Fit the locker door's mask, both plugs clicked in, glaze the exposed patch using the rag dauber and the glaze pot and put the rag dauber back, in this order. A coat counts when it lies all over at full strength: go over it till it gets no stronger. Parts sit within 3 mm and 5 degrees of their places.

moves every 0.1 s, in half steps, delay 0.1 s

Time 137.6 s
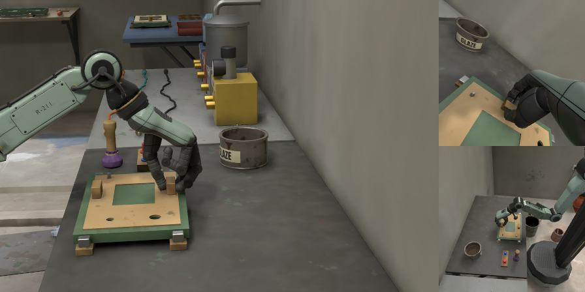C518 R474615552498600499600502508012t520540648i531571650m508572649r486552567e369591526

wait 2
Rt501513496i499493498m500495498
Rt500499500i500499500m500499500
Ri500501500m500501500
hold
Rt500501500i500501500m500501500
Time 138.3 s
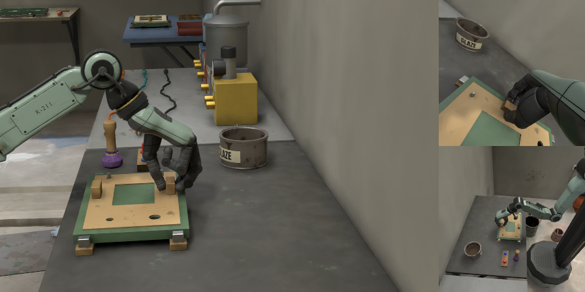C518 R474616552497600499600503508016t519537649i531572650m508572649r486552567e369591526

R500496500t500500499i500501500m500501500
R500474500t500496500i500506500m500505500r500500501
R498450510500498500500t500493500i499510500m500509500r500498505
R487454546500490500500i500507499m500507500r500499506
R474474583500482500500t500497500i500503500m500503500r500499506
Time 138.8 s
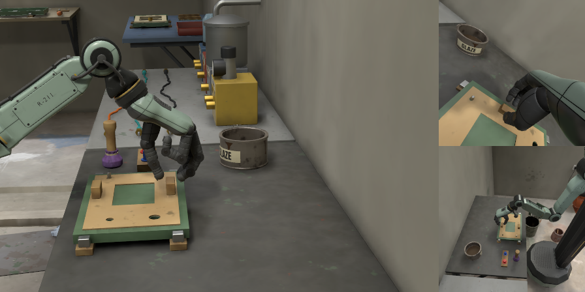C518 R473609554498600499600502509028t519533648i531580650m508580649r486551570e371590526

R467488601500480500500r501499506
R467494603502478498500r501499505
R467498603502476498500r501498505
R467500603502476500500r500499503
R467500603502478500500
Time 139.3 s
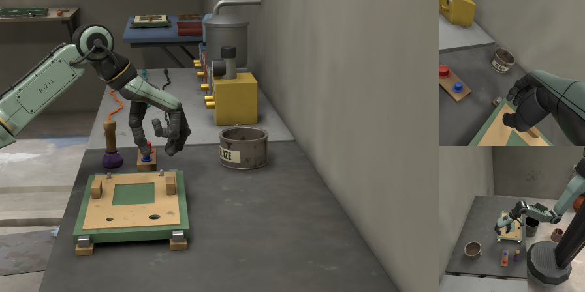C518 R464606582499600499596501530031t519531648i531581650m508581649r487549579e371590533

R467502601502478500500
R469506599502478500500
R471510591502480500500
R478516569502484498500
R485520546502490498500
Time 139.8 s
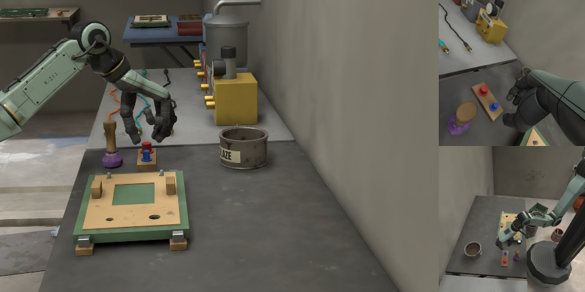C518 R456608609500600499588501548031t519531648i531581650m508581649r487548580e372588541

R493518522
R498512506502498500500
R500506500
hold
hold
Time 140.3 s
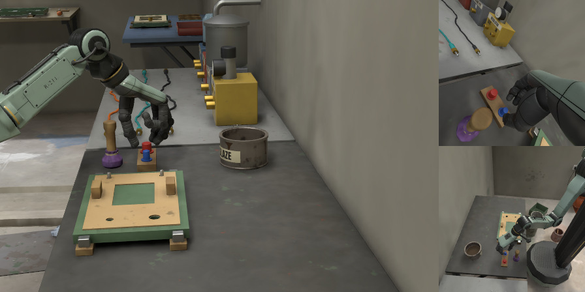C518 R454611613500600499586500551031t519531648i531581650m508581649r487548580e371588542

R500516498
R500534498
R502534498
R502524500
R500518500
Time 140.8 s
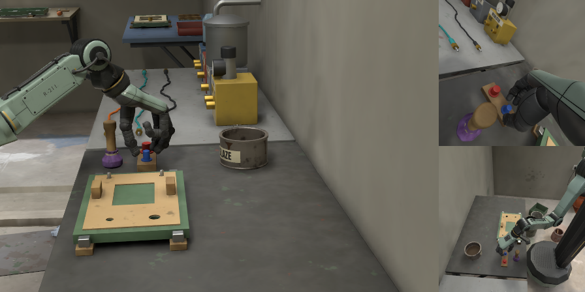C518 R455617613500600500586500551031t519531648i531581650m508581649r487548580e370589541

R498510500
hold
R500500500
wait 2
Rt500501500i500498500
Rt500504500i500495500m500496500
Ri500495500
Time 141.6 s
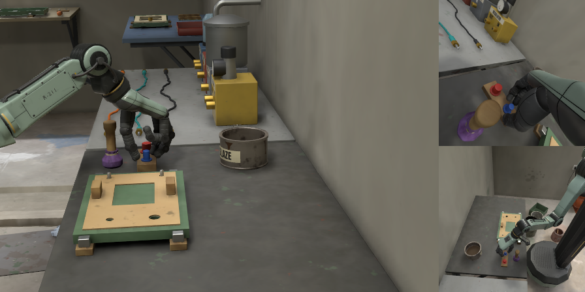C518 R454619613500600500586500551030t519531648i531580650m508581649r487548580e369589540

Rt500504501i500494500m500496501
Rt500504501i500494500m500496501
Rt500504500i500494500m500496500
Rt500506500i500494500m500494500
Rt500506500i500494500m500494500
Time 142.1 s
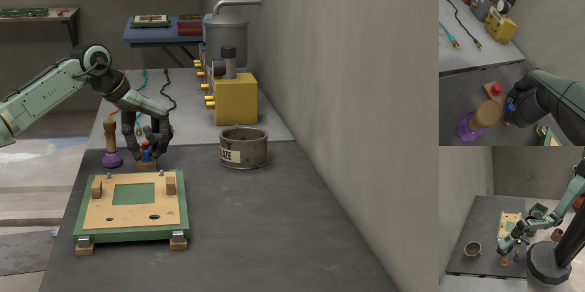C518 R454619613500600500586500551015t519538649i531571650m508574650r487548580e369589540

Rt500505500i500494500m500495500
Rt500501499i500499499m500494499
Rm500494499
Rt501506498i499496498m500499499
Rt501514496i498492498m500498498r500500497
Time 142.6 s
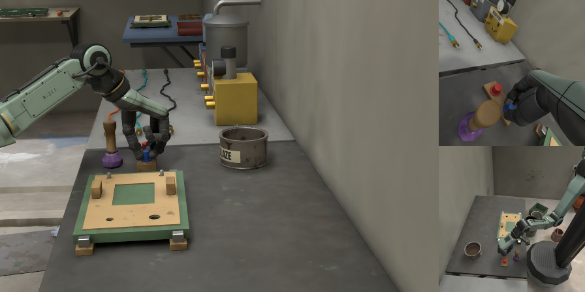C518 R454619613500600500586500551008t519540649i531567650m508567650r487548580e369589540

Rt501518495i498491498m500496497r500500496
hold
Rt502515496i498491497m500494497r500500497
Rr500500497
Rr500500497
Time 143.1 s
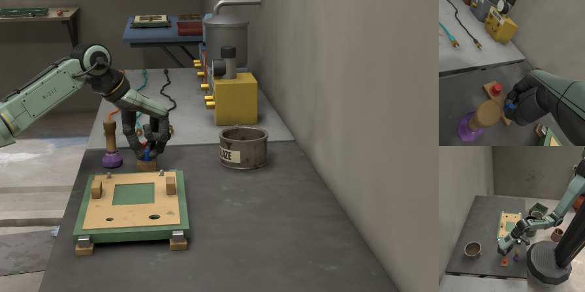C518 R454619613500600500586500551005t519543648i531566650m508568650r487549576e369589540

Rr500501497
R500498500r500501497
R500482500
R500466494r500501497
R497464466
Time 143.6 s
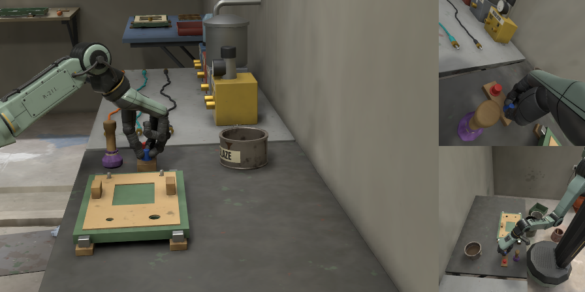C518 R454618613500600500586500551005t519543649i531566650m509568650r487550571e369589540

R494472434500502502500
R493482410500504502500t502515495m499493497r500501498
R495488400500504500500t503517495i498490497m499492497
R493494398t503519494i497489496m499491496
R493496396500502500500t503520493
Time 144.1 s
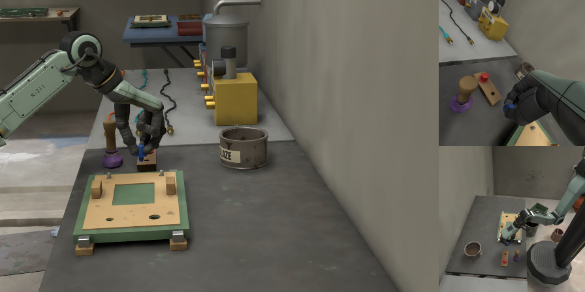C518 R453611594500600500587500549005t519543649i531566651m508568650r487551567e365591532

R493496396498504502500
R493496396498504502500
R493496396498504500500
R493496396
R493494398500504500500
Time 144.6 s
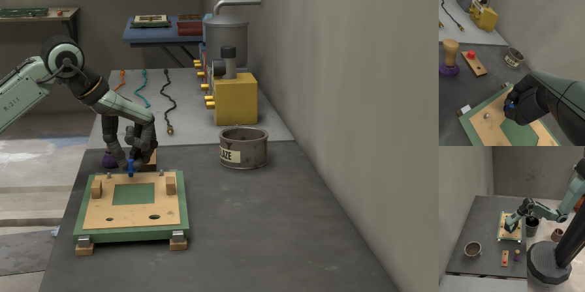C518 R451609566500600500589500546004t519543649i531566651m508568650r487551567e355593523

R493496398
R493498398498502502500
R495496398498504502500
R495498402
R495500410498504500500
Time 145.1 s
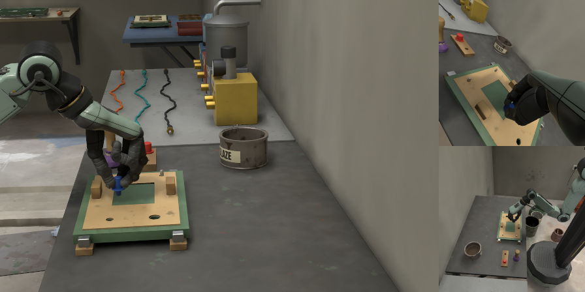C518 R449608537500600501590499544004t519543649i531566651m508568650r487551567e349594520

R496504428
R497506450
R499508474
R500508490t503516495i498490496m500492496
Rt502513496i498491497m500494497r500501500
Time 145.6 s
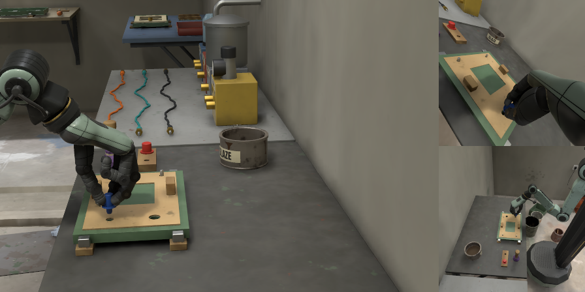C518 R448609520500600501591499542004t519544649i531566651m508568650r487551567e349594519

hold
hold
R500508500m499493497
R502516500
R500518500
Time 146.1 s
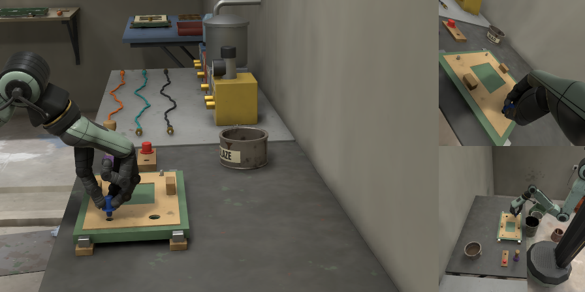C518 R448610520500600500591500542005t519543649i531566651m508568650r487552567e349594519

R500516500
hold
R500502500
hold
hold
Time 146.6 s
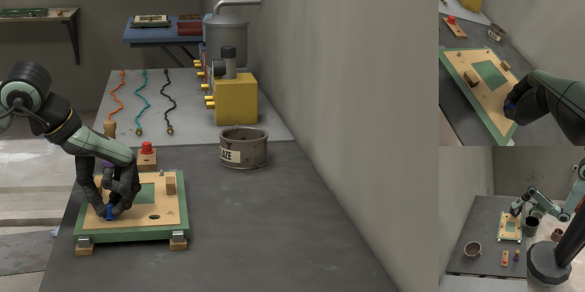C518 R448614520500600500591500542004t519543649i531566651m507568650r487552567e347594519

R500510500
R500522500
R500526500t502515495
R500532498t503517494i498491496
R500530498t503520493i498490496m500493497
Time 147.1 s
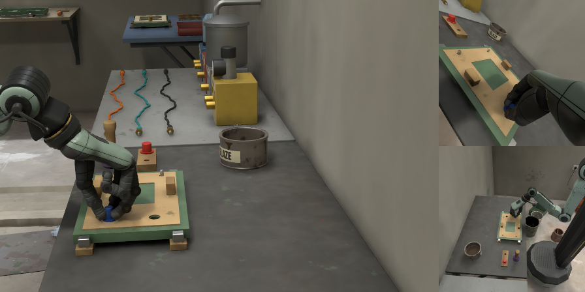C518 R448616520501600500591499542004t519542649i531565650m507566649r487552567e346594520

R500528498t503521493
hold
hold
R500514500
R500502500
R500498500
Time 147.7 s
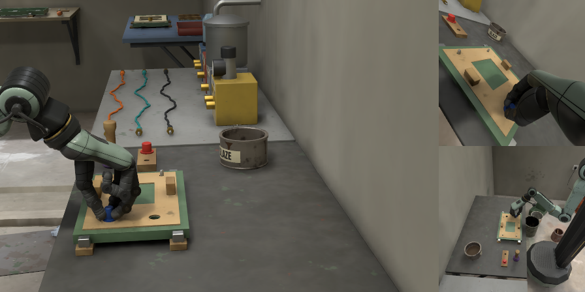C518 R448616520501600500591499542004t519542649i532564650m508566649r487552567e346594520

R500496500
R500494500
R502496500t502518494
R502496500t502520493i497489496m500492496
hold
Rt502515495i497492497m500494497
Rt500505499i499498499m500498499
Rt499500500i500501500m499500500
Rt500499500m500501500
Ri500501500m500501500
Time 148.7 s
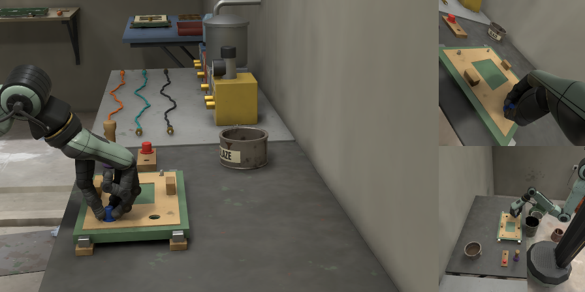C518 R448615520500600500591500542006t519541649i532566651m508567649r487552567e346594519

Rt500500499i500501500m500502500
R500496500t500498500i500503500m500503500
R500474500t500494500i500510500m500508500r500498503
R500450504t501491499i499513499m500510500r500497507
R501438528t501490499i499513499m500511500r500497508
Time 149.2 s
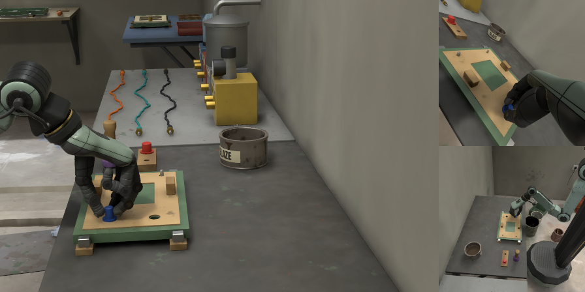C518 R448612520500600500591500542014t519538649i532570651m508572649r487552568e348594519

R502438558500502502500t500493500i499509500m500508501r500498508
R504454582r500499506
R503476598500502500500t500499500m500502500
R505492604
R505498604502502500500
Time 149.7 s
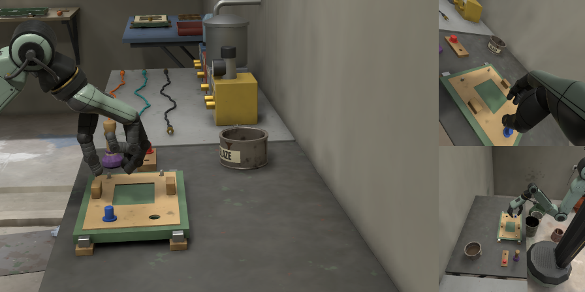C518 R449599536500600499591500541036t519528649i531584650m508583650r487548579e355593520

R505500604502502500500
R505500604502502500500
R505500604
R505500604502502498500
R505500604
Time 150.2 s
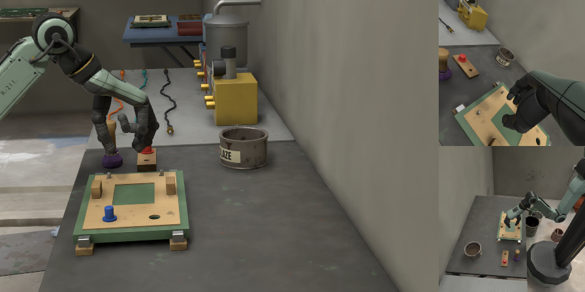C518 R450599568500600500592500539036t519528648i531584650m508583650r487548579e361592527

R505502604500502500500
R505500604
R505500604502502500500
R505500604
R505500602502502498500
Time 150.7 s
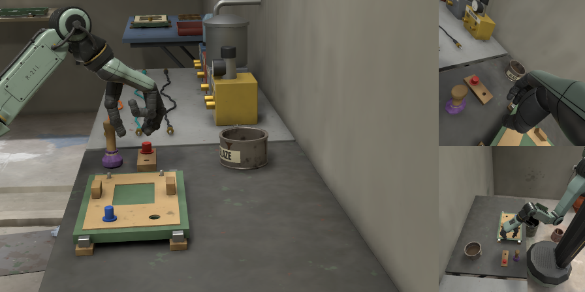C518 R451599595500600499593501537036t519528648i531584650m508583650r487548579e368590537

R505504600
R505512596502502500500
R504528584
R504540570502502500500
R503544542
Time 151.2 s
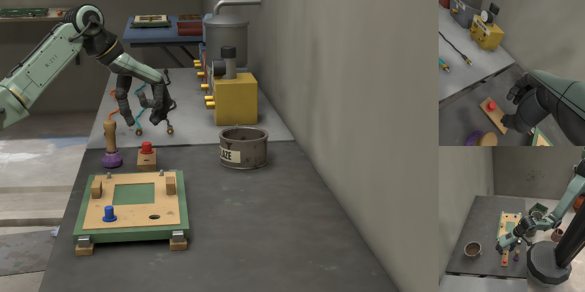C518 R453602622499600499594501535036t519528648i531584650m508584650r487548579e374584551

R499542518
R500530502
R500516498
hold
hold
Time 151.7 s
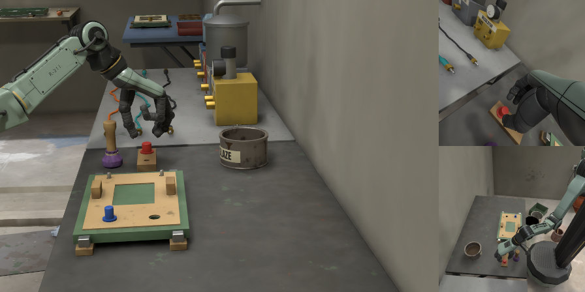C518 R453611628500600500594500534036t519528648i531584650m508584650r487548579e374584552

hold
R502518498
R502534498
R500536500
R500526500
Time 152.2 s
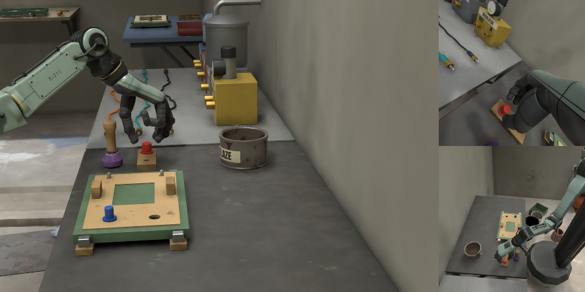C518 R453615628500600500594500534036t519528648i531584650m508584650r487548579e373585551

R500516500
R500510498
hold
R500500500
hold
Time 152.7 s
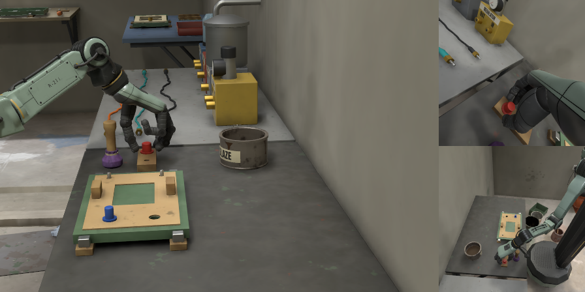C518 R453619628500600500594500534036t519528648i531584650m508584650r487548579e372585550

hold
Rt500501500i500497499m500499500
Rt500504500i500494499m500495500
Ri500494500
Rt500504500m500495500
Rt500503500i500496500m500495500
Rt500503500i500495500m500495500
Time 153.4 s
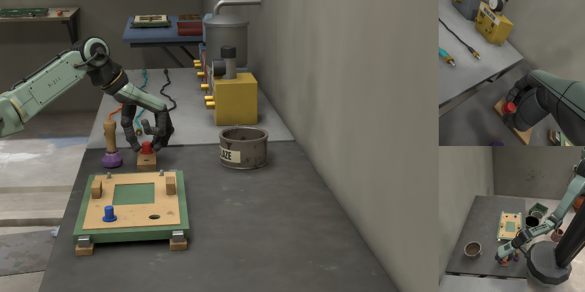C518 R453619628500600500594500534026t520533648i531578650m508578650r487548579e372585550

Rt500503500i500495500m500495500
Rt500503500i500495500m500495500
Rt500503500i500495500m500495500
Rt500504500i500495500m500495500
Rt500500501i500499500m501500500
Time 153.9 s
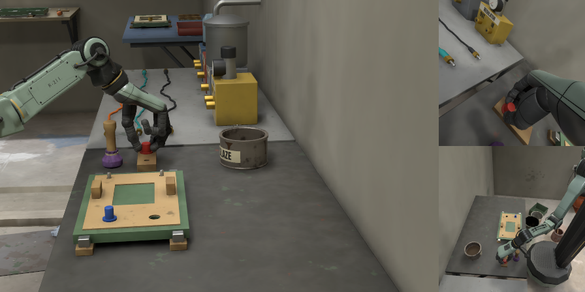C518 R453619628500600500594500534016t520536649i531571650m508571650r487548579e372585550

Rt501509498i499495498m500496498r500500499
Rt502519494i498491496m500492496r500500497
Rt503525491i497488495m499489494r500500496
hold
Rt502524492i497486496m499487495r500500497
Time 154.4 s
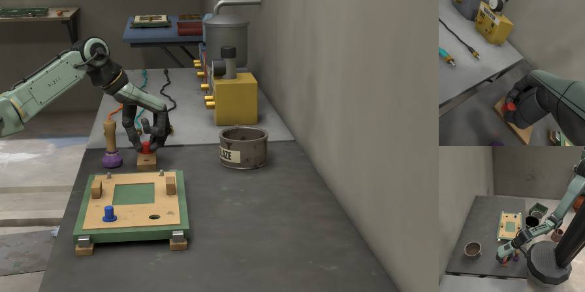C518 R453619628500600500594500534013t520538648i531570650m508570649r487548576e372585550

Ri498486495r500500497
Rr500500497
Rm499488494r500501497
R500498500r500501497
R498482500
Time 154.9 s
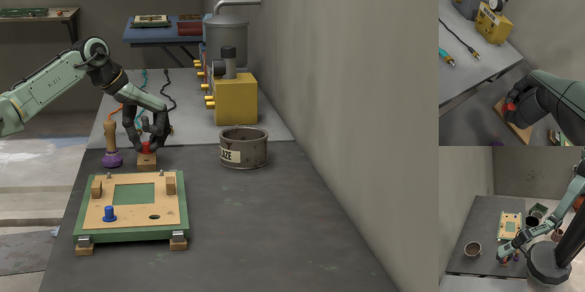C518 R453619628500600500594500534012t519538648i531569650m508569650r487549571e372585550

R500462498r500501497
R502446484
R505438466
R510448436t503525491r500502499
R513466412
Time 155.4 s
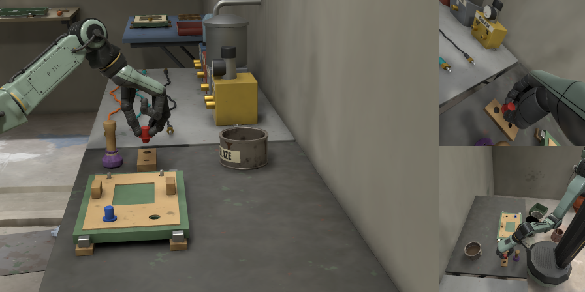C518 R454607623500600501594500534012t519538648i531569650m508569650r487550568e373585551

R513484400
R515494398
R515500396498500500500
R515500398
R513500398
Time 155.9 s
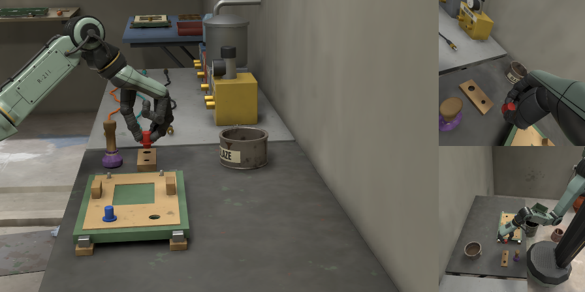C518 R458604595500600500594500535012t519538648i531569650m508569650r487552567e370589538

R513500398
R515500398
R515500398
R515500398
R513500398
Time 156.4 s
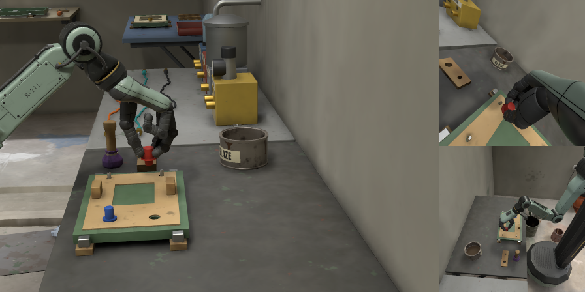C518 R462603567500600501594500535012t519538648i531569650m508569650r487552567e366591528

R513500398
R515500398
R515502400
R515504404
R513508408
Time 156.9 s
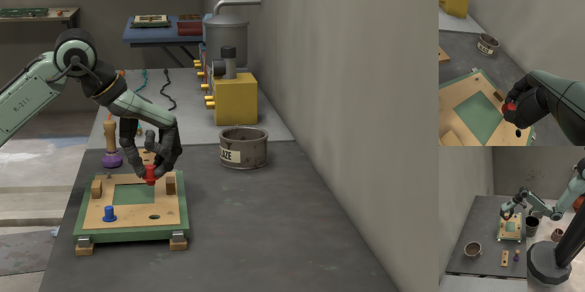C518 R466604539500600501594500535012t519538648i531569650m508569650r487552567e365592521

R510514416
R508522438
R505524462
R502520484
R502512496
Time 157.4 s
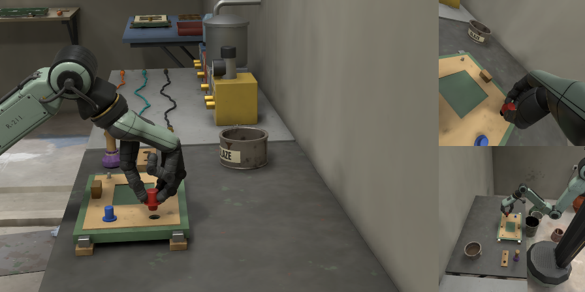C518 R468609521500600500594500535012t519538648i531569650m508569650r487552567e366592517

R500506500
hold
hold
R500506502
R502514502
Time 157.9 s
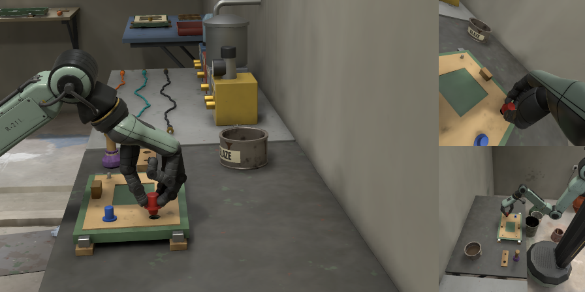C518 R468610521500600500594500534012t519538648i531569650m508569650r487552567e365592517

R500518502
R500516500
R500510500
hold
hold
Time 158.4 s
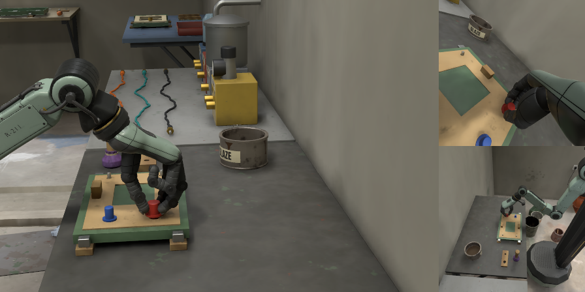C518 R468614522500600500594500535012t519538648i531569650m508569650r487552567e364592517

hold
R500510500
R500522500
R500526500
R498532500
hold
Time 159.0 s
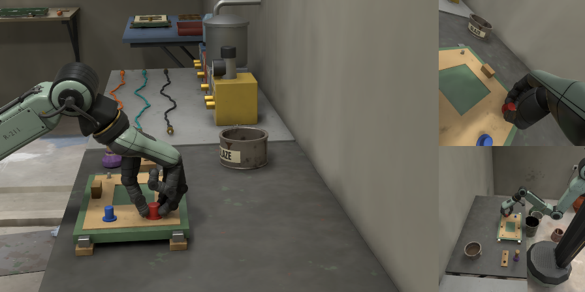C518 R468615522501600500594499534012t519538648i531569650m508569649r487552567e363592517

R498530500
hold
hold
R498516500
R498502500
R500498500
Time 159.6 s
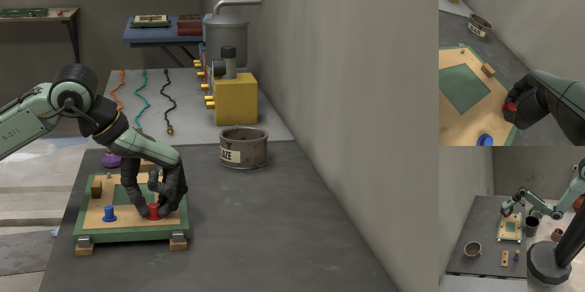C518 R468615521501600500594499534012t519538648i531569650m508569649r487552567e363592517

R498494500
R498494500
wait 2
Rt501512497i498493498m500494498
Rt500501500i500499500m500499500
Rt500499500i500501500m500501500
hold
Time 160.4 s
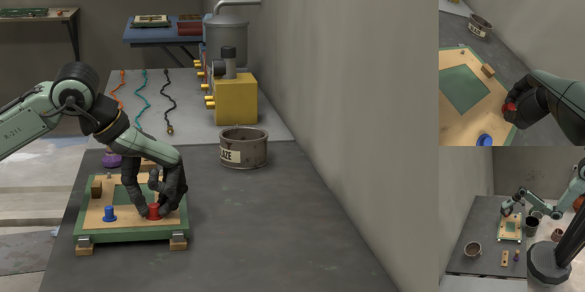C518 R468615521500600500594500534014t519537648i531570650m508570650r487552567e363592517

Rt500500499i500501499m500501499
R500494502t500499499
R500472502t500495500i500505500m500505500r500500501
R496450510t500491500i499510500m500511499r500498505
R483452544t500490501i499512500m500514500r500497508
